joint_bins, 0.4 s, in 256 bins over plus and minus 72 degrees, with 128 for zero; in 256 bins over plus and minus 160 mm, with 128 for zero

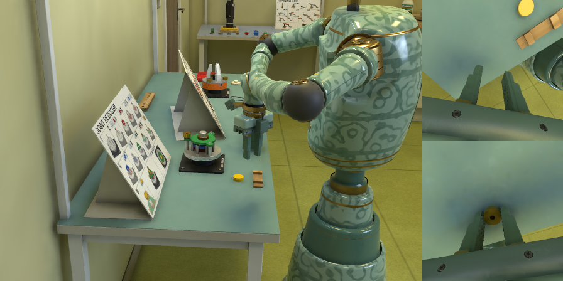R joints 76 38 -109 118 -144 85 -113, 336 -148 838, 0 -1 -100, -8 -100 1, 25. L joints 84 63 -94 135 106 -100 58, 331 240 964, 0 -1 -100, -71 -70 0, 30. Torso joints 369. Base. Camera 307 1572 1538, 10 -92 -37, -99 -11 2

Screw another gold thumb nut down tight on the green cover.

131 128 129 130 130 130 128 0 128 128 128 128 128 128 128 71 128 128 128 128
